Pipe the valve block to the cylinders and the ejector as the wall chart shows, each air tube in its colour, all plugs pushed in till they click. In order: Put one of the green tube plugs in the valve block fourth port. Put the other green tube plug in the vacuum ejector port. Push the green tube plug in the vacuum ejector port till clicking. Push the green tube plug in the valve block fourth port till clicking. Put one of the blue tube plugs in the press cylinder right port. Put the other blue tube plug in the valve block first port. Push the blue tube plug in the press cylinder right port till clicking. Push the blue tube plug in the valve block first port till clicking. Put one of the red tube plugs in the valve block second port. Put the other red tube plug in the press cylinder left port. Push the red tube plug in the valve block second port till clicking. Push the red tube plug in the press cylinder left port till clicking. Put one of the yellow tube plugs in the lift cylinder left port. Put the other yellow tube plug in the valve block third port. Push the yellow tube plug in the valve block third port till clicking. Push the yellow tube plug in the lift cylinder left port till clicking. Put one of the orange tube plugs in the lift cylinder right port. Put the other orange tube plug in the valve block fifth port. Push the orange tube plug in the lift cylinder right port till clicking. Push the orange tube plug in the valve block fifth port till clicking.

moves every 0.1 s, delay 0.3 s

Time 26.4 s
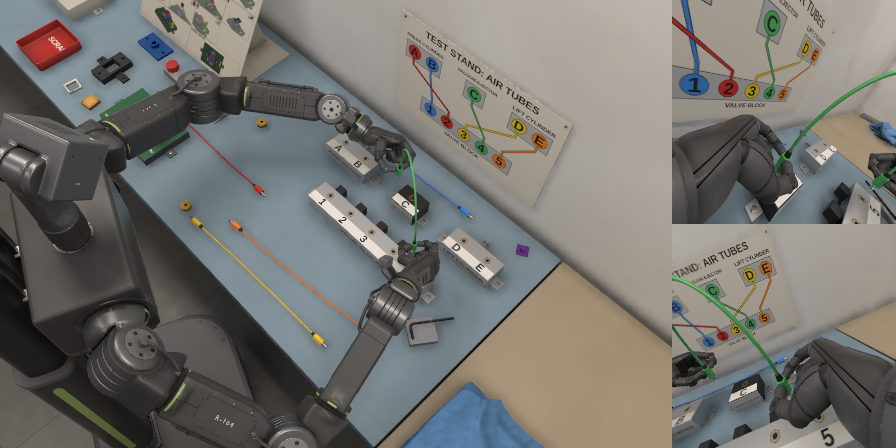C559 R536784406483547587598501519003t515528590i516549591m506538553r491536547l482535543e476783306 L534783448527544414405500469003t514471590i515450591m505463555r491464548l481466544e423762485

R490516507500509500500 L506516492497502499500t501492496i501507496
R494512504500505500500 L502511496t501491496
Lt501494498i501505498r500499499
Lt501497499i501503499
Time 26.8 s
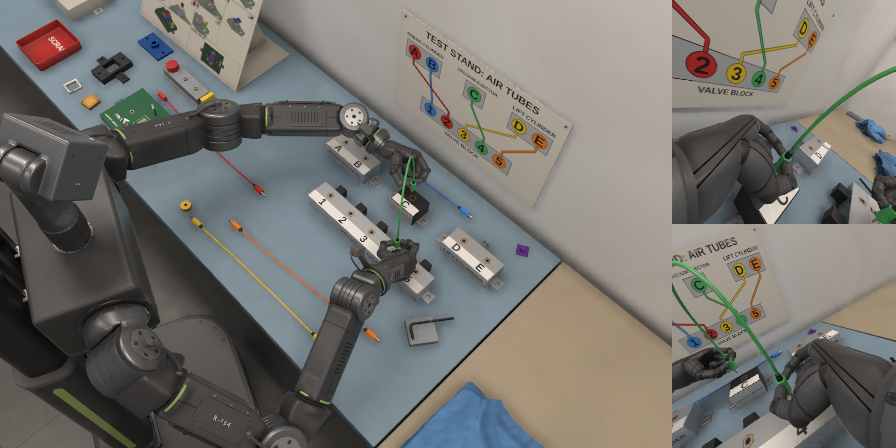C559 R529790410499547588600502500003t515528590i516549591m506538553r491536547l482535543e471793309 L541789444521538410403499477003t514471590i515450591m505462553r491464548l481465543e434768471

Lm500501501r500500501
Ll501501501
Lm500501502
hold
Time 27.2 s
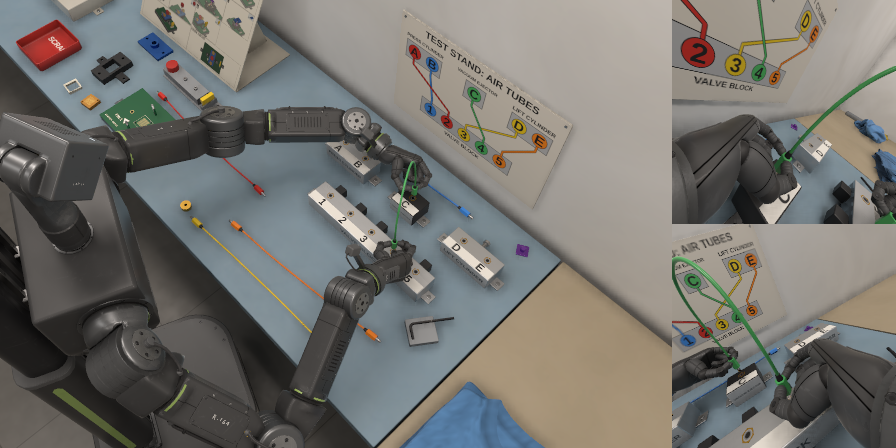C559 R529792411502547588600502497003t515528590i516549591m506538553r491536547l482535543e469796310 L541792443521537409403499478003t514471591i515450591m505462553r491464547l481465543e436769467

hold
L497498500
hold
L497499500
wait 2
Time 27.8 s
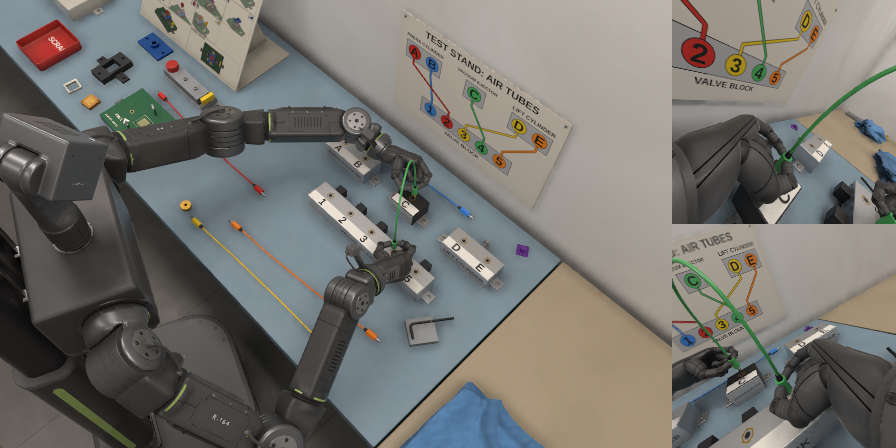C559 R529792411502547588600502497003t515528590i516549591m506538553r491536547l482535543e469796310 L541792443521537409403499477002t514471591i516450591m505463555r491464548l482466544e436769467

Rt503508496
hold
R499501500 L498500500500500502500
R499503500 L498502500500500505500
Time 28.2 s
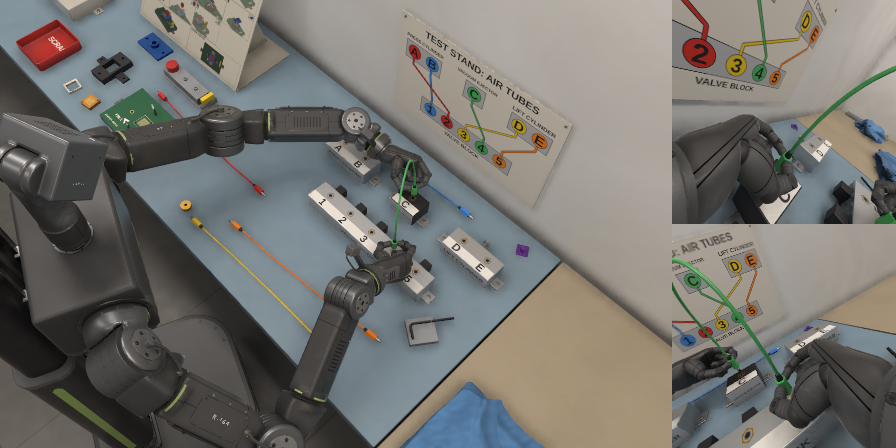C559 R529792411502547588600502497003t515528590i516549591m506538553r491536547l482535543e469796310 L541792443521537409403499477002t514471591i516450591m505463555r491464548l482466544e435769468

R499504500499500500500 L498503500500500506500
R499504500 L498504500
R499503500 L498504500
R499504500 L498503499
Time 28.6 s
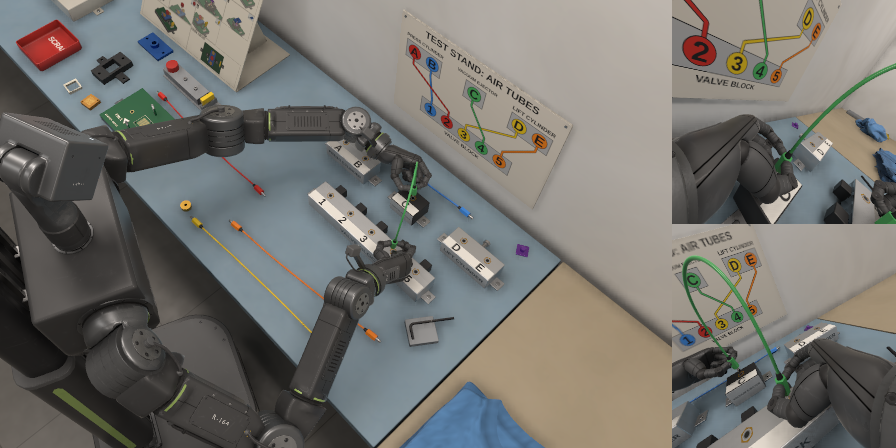C559 R529793411502547588600502497003t517528590i516549591m506538553r491536547l482535543e469796310 L541792443520538409403496477002t514471591i516450591m505463555r491464548l482466544e436769467

R499504500 L498504499
R499504500t499507497i500495498 L498504499
R499503500498500500500t499504498i500497499 L498503499503500501500
R499502500493500500500i500498499 L498501499509501502500
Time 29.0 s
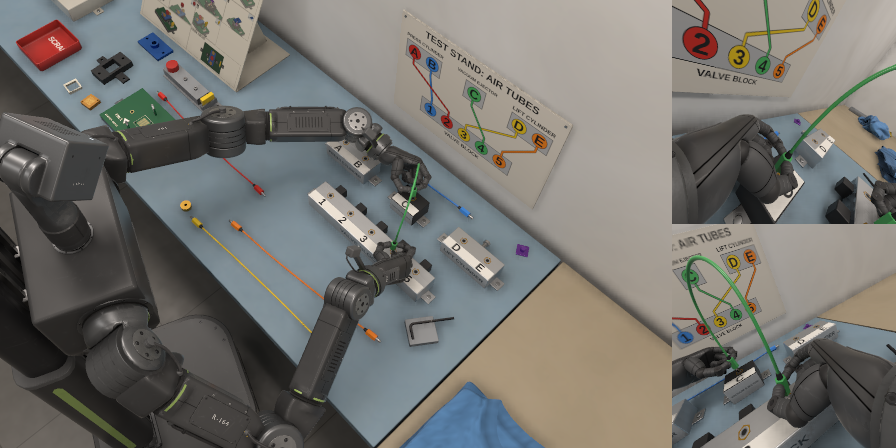C559 R529795411502548588600502497003t517528590i516549591m506538553r491536547l482535543e468796310 L541794443519538409403493477002t514471591i516450591m505463555r491464548l482466544e437768466

R499502500489500500500t499505498i500497499 L498500500514501503500
R499501500487500500500i500496498 L499500500517501504500
R499501500486500501500t499506497i501495498 L499499500518501504500
R499500501485500501500t499507497i501494497 L499499500519501505500
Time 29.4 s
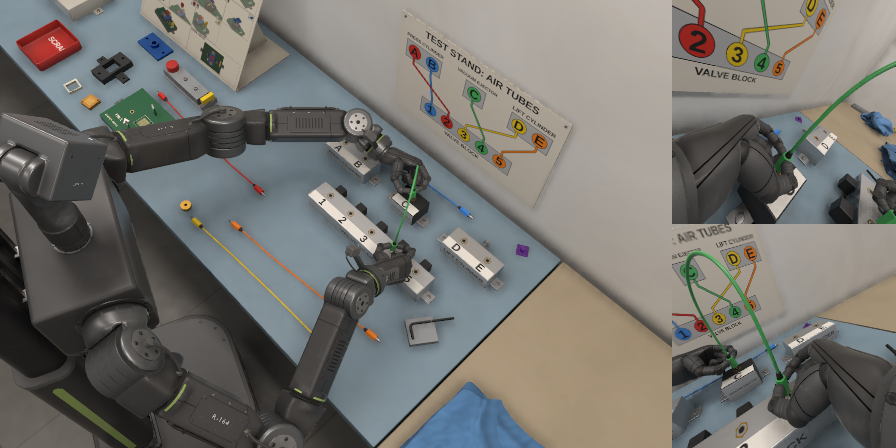C559 R529795411502551586600501497003t517528590i515549591m506538553r491536547l482535543e469796311 L541795443518543411403493478002t514471590i516450591m505463555r491464548l482466544e437768466

R499500501485500501500t499508496i501493497 L498499500519501505500t501496498
R499501500485500501500 L498499500519501504500
R499500500488500500500 L498499500516501503500e506482499
R499500500492500500500 L499499499510501502500
